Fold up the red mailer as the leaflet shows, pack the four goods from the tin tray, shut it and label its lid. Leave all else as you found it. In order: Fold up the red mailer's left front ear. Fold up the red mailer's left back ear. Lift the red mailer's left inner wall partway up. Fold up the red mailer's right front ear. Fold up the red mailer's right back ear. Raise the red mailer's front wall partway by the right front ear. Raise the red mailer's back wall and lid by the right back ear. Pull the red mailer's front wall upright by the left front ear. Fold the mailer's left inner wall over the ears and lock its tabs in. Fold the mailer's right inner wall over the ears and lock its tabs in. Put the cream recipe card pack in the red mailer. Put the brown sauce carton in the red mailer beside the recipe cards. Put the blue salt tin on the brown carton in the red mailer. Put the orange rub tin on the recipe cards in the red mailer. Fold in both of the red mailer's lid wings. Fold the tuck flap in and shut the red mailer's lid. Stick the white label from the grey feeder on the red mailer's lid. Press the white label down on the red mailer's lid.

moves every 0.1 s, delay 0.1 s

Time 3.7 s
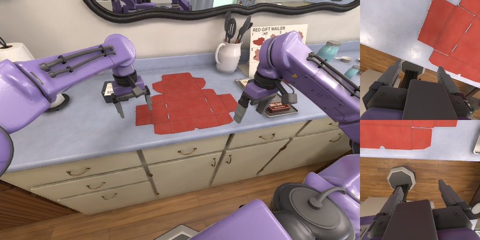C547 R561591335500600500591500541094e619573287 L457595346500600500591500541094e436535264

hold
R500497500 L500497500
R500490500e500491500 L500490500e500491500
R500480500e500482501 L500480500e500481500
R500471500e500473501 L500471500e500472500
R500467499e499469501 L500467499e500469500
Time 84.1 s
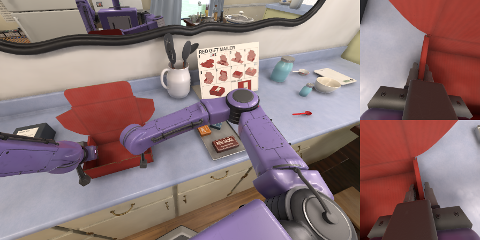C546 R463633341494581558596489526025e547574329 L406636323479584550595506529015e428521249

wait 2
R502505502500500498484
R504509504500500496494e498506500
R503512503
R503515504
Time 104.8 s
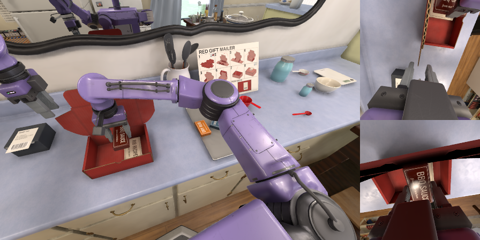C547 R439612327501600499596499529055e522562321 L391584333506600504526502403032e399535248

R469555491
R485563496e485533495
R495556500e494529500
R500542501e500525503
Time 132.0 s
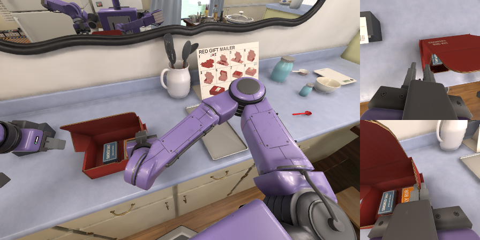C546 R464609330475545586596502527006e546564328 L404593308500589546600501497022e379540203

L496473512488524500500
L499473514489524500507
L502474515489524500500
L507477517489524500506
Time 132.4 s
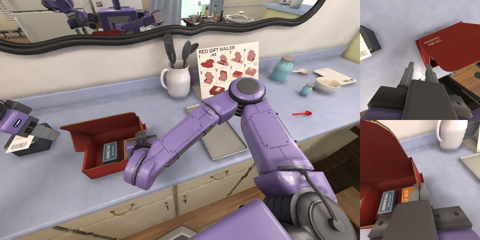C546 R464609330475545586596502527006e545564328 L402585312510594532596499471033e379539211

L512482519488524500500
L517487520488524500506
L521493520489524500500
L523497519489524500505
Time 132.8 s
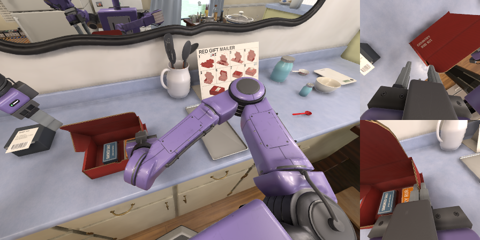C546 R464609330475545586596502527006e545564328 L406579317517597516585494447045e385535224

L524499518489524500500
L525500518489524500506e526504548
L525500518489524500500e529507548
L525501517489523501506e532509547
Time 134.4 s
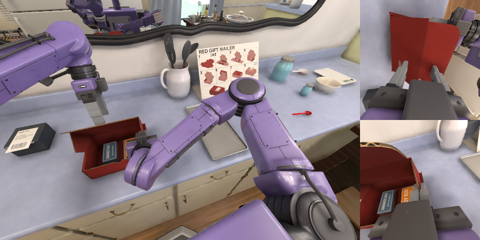C546 R464609330475546586596501527006e546564328 L436585326510594469528467410062e414540262

L502525494
L500524498
L499523502
L498514503
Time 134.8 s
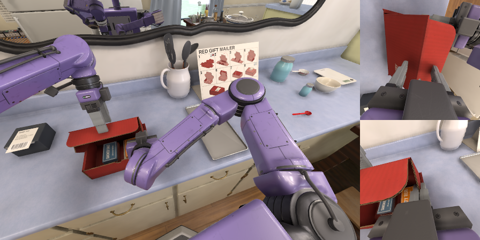C546 R464610331476546585596502527006e545564328 L437592324510594468528467410063e409541260

L499497500
L500485498
hold
hold
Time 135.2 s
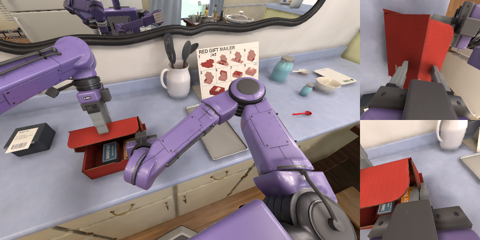C547 R464609330475546585596502527006e545564328 L437591324510594468528467410061e409541260

hold
L499499500
hold
hold
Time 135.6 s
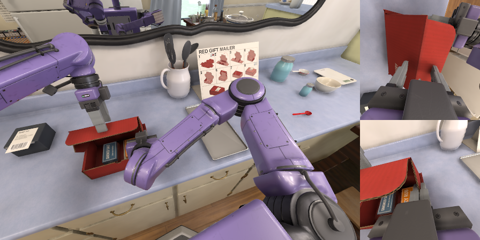C547 R464609330475546586596502527006e545564328 L437590324510594469528467410061e409540260

hold
R500500499500500500516
hold
hold
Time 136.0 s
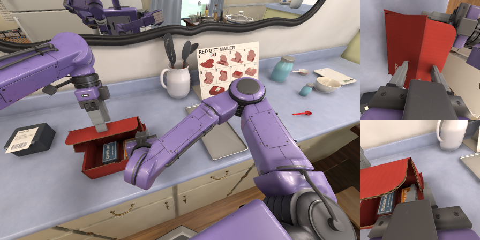C547 R464609330475546586596502527022e545564328 L437590324510594469528467410062e409540260

hold
R500499498500499500500
R504493487495494499500
R508485475490489497492
R515481479487483496500e547501501
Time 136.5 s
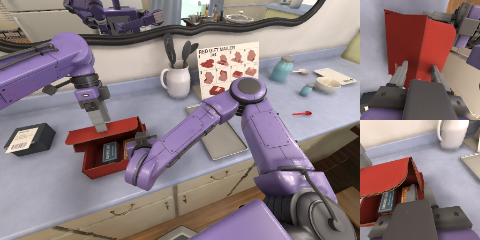C547 R464608328473548584596502529022e546564328 L437590324510594469528467410062e409540260

R520481493488479496490e567512499
R522483511490477496500e581522495
R522485522491475497493
R516489529492475497500
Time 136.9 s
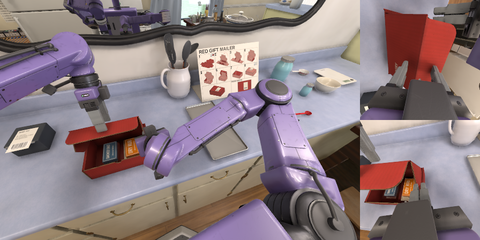C546 R470603326459559569587503549000e563565328 L436590324510594469528467410062e409540260

R509493533492475497500
R502497537493475497500
R496500538493475497500
R493502539493475497500
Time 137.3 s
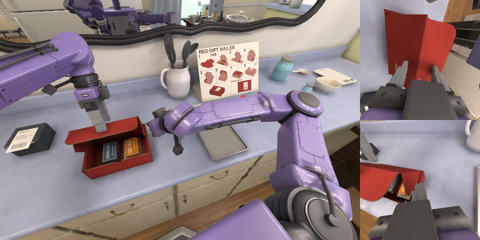C546 R473601336445567551571505570000e584571322 L436590324510594469528467410062e409540260

R491503538492475497500e506510498
R489505537492475498500e495511503
R486507535492475498500e485512508
R481510532492475498500
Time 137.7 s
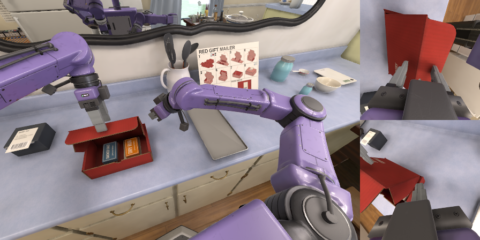C546 R470602348437572529550510586000e587574321 L436590324510594469528467410062e409540260

R477512528492475497500
R473515522492475497500
R470516517492475497500
R467518512493475497500
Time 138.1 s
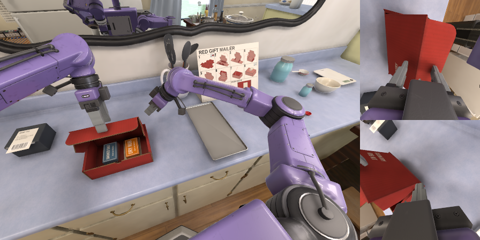C546 R463606357435576504526517595000e578578325 L436590324510594469528467410062e409540260

R466519509493476497500e440512512
R465519505493476497500
R463519501492477497500
R456522494494482498500
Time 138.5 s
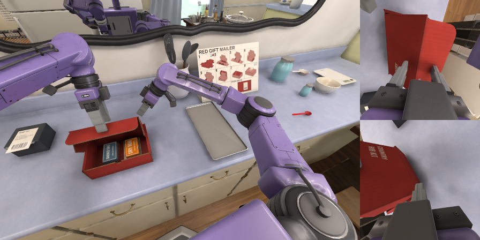C546 R453612360440578481501525597000e561581329 L436590324510594469528467410062e409540260

R448526487
R442529479e444510492
R441528474500499500500e449511489
R455521479e463509490
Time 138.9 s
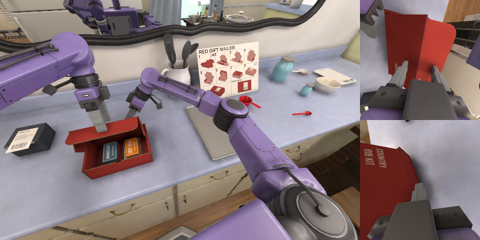C546 R437619356444577469489529595000e540583328 L437590324510594469528467410062e409540260

R473512487e480507493
R490505496e493501498
Re500500500
hold
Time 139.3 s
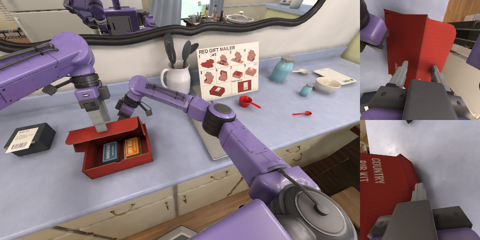C546 R428624351444577469489529595000e531585326 L437590324510594469528467410062e409540260

hold
R500500500
R500500498 L501501501
R501501493 L501502503
R501502490 L502506504
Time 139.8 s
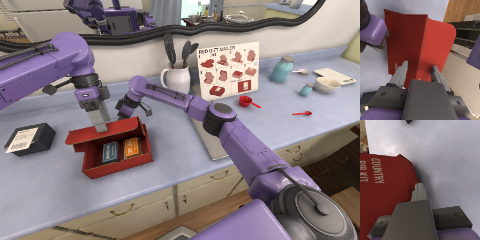C546 R428624351444577470489529595000e531585326 L437590324510594469528467410062e409540260

L501511504
R501501496 L501516504
L499518505
L499518504504499501490
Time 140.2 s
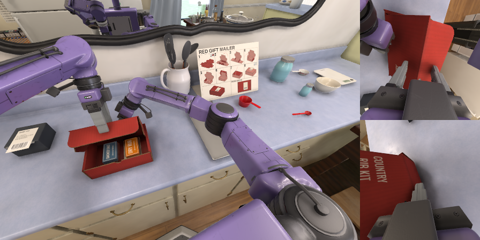C546 R428624349444577470489529595000e533585327 L437592325510594468528467410062e410541261

L500515501511499504500e481499487
L501513497518499506495
L502513494521500507500
L503513492521500507497
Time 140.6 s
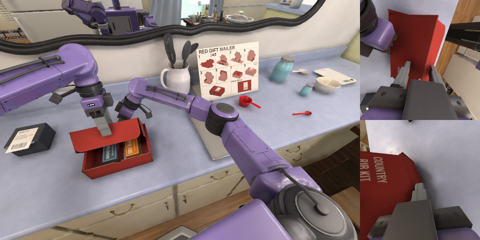C546 R428624349444577470489529595000e533585327 L437597324507597479530478407050e406541259

L503514493521500506500
L503514493520500506500
L503514494519501505497
L503514494518501506496
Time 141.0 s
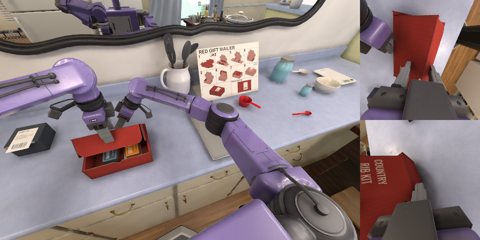C546 R428624349444577470489529595000e533585327 L438601322500600500531500405046e398539250

L502514495517501505500e485500482
L501515495517500506497e486500483
L501517495519500506500e486501483
L501516495518500506500
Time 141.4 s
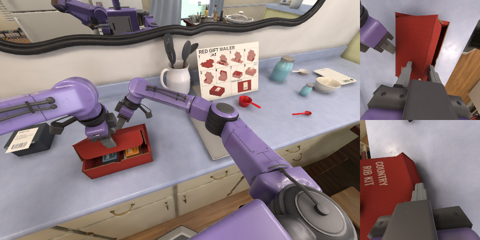C546 R428624349444577470489529595000e533585327 L439605320494598518530519407043e393538244

L501512496513500504500
hold
hold
hold
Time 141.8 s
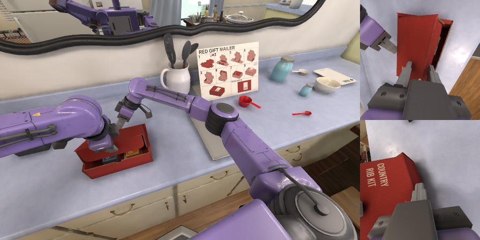C546 R428624349444577470489529595000e533585327 L439608318490594532529533410043e390537240

hold
L500507498505500502500
L501513495509501503503
L502518493512501504500
L502518492511501504504
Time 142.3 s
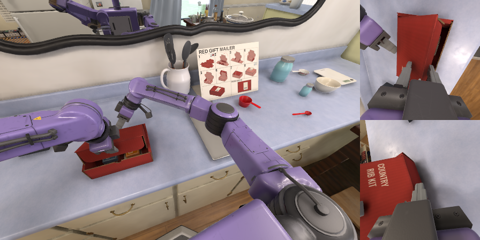C546 R428624349444577470489529595000e533585326 L439609318489593535528537412044e390537239

L501517493509500503500
L501515494506500502500
L501512494500500500500
L501509495494500498500
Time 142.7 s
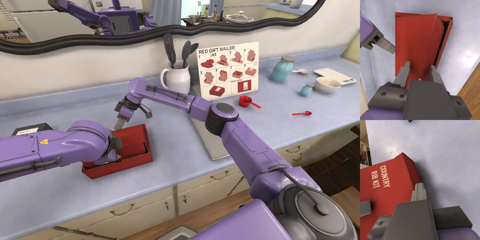C546 R428624349444577470489529595000e533585326 L440615316486588546527548416050e389537237

L501506496489501497500
L501505497486500496500e499507507
L501506497483500495500
L501507497479500493500
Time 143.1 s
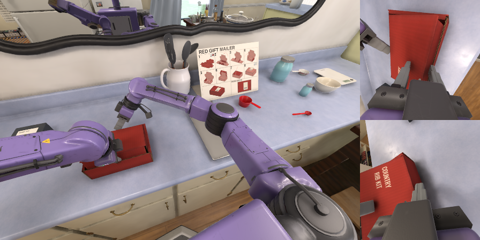C546 R428624349444577470489529595000e533585326 L440617314488591539527541413049e389538239

L501509497477500493500
L501510497475500492500
L501511498475500492500
L501511498475500492500
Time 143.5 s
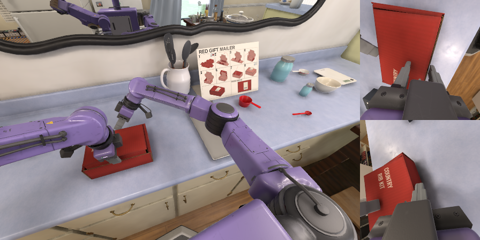C546 R428624349444577470489529595000e533585326 L440619313494598517530518406048e390541243

L501509499480500493500
L501506500485501494500
L501503500491501496500
hold
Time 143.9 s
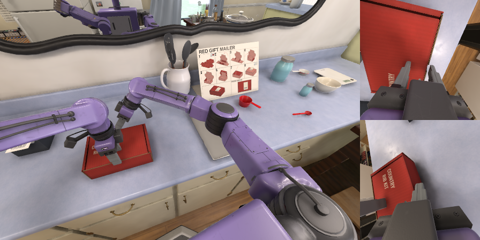C547 R428624349444577470489529595000e533585326 L440622313502600494530494405048e393544249

hold
L501502500499500500500
hold
hold
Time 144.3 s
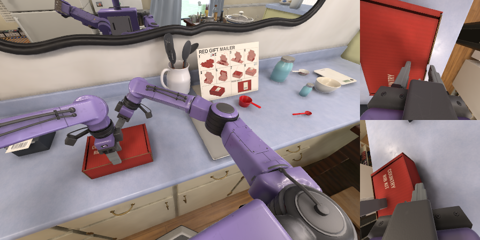C546 R428624349444577470489529595000e533585327 L440621313503599490530490405048e394545251

R509479505 L501496500e498501499
R516461509 L498487499e497498496
R517459510 L486473496499499499500e491494486
R512473506 L472461493500498498500
